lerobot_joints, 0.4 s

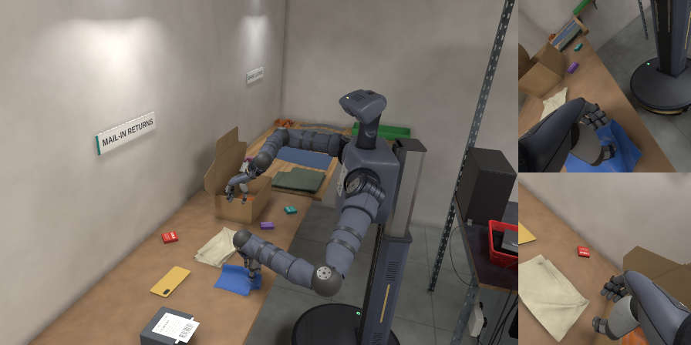R joints 89 23 -90 106 51 -90 91, 546 -30 973, 2 0 -100, 99 -13 2, 40, tips 15 19 124, 21 75 125, 4 74 125, -12 75 121, -27 76 110. L joints 35 56 -45 102 91 -80 -68, 430 250 817, 2 10 -99, 18 98 10, 36, tips 15 -22 124, 21 -73 125, 4 -72 125, -12 -73 122, -28 -74 109. Torso joints 674. Base. Camera 305 1367 1742, 10 -91 -41, -99 -12 3
{"right_j1.pos": 89.0, "right_j2.pos": 22.9, "right_j3.pos": -90.3, "right_j4.pos": 106.3, "right_j5.pos": 50.8, "right_j6.pos": -90.3, "right_j7.pos": 91.0, "right_grip.pos": 42, "right_thumb_x.pos": 14.9, "right_thumb_y.pos": 19.3, "right_thumb_z.pos": 124.1, "right_index_x.pos": 20.7, "right_index_y.pos": 74.6, "right_index_z.pos": 125.2, "right_middle_x.pos": 4.1, "right_middle_y.pos": 74.3, "right_middle_z.pos": 125.4, "right_ring_x.pos": -12.4, "right_ring_y.pos": 75.0, "right_ring_z.pos": 121.5, "right_little_x.pos": -27.3, "right_little_y.pos": 76.3, "right_little_z.pos": 109.6, "left_j1.pos": 34.9, "left_j2.pos": 55.9, "left_j3.pos": -44.7, "left_j4.pos": 102.4, "left_j5.pos": 91.2, "left_j6.pos": -79.5, "left_j7.pos": -68.3, "left_grip.pos": 37, "left_thumb_x.pos": 15.0, "left_thumb_y.pos": -21.8, "left_thumb_z.pos": 124.1, "left_index_x.pos": 21.0, "left_index_y.pos": -73.0, "left_index_z.pos": 125.1, "left_middle_x.pos": 3.8, "left_middle_y.pos": -71.9, "left_middle_z.pos": 125.1, "left_ring_x.pos": -12.3, "left_ring_y.pos": -72.7, "left_ring_z.pos": 121.5, "left_little_x.pos": -27.8, "left_little_y.pos": -74.3, "left_little_z.pos": 109.3, "t1.pos": 674.3, "forward.pos": 0.0, "left.pos": 0.0, "turn_left.pos": 0.0}

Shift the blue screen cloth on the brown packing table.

{"right_j1.pos": 89.0, "right_j2.pos": 22.9, "right_j3.pos": -90.3, "right_j4.pos": 106.3, "right_j5.pos": 50.8, "right_j6.pos": -90.4, "right_j7.pos": 91.0, "right_grip.pos": 42, "right_thumb_x.pos": 15.0, "right_thumb_y.pos": 19.8, "right_thumb_z.pos": 124.3, "right_index_x.pos": 20.7, "right_index_y.pos": 74.6, "right_index_z.pos": 125.2, "right_middle_x.pos": 4.1, "right_middle_y.pos": 74.3, "right_middle_z.pos": 125.3, "right_ring_x.pos": -12.4, "right_ring_y.pos": 75.1, "right_ring_z.pos": 121.5, "right_little_x.pos": -27.2, "right_little_y.pos": 76.5, "right_little_z.pos": 109.6, "left_j1.pos": 34.8, "left_j2.pos": 55.9, "left_j3.pos": -44.7, "left_j4.pos": 102.3, "left_j5.pos": 91.1, "left_j6.pos": -79.5, "left_j7.pos": -68.5, "left_grip.pos": 27, "left_thumb_x.pos": 14.9, "left_thumb_y.pos": -26.4, "left_thumb_z.pos": 124.2, "left_index_x.pos": 21.0, "left_index_y.pos": -66.9, "left_index_z.pos": 125.1, "left_middle_x.pos": 3.8, "left_middle_y.pos": -64.0, "left_middle_z.pos": 125.2, "left_ring_x.pos": -12.2, "left_ring_y.pos": -64.7, "left_ring_z.pos": 121.5, "left_little_x.pos": -27.9, "left_little_y.pos": -66.1, "left_little_z.pos": 109.3, "t1.pos": 674.1, "forward.pos": 0.0, "left.pos": 0.0, "turn_left.pos": 0.0}
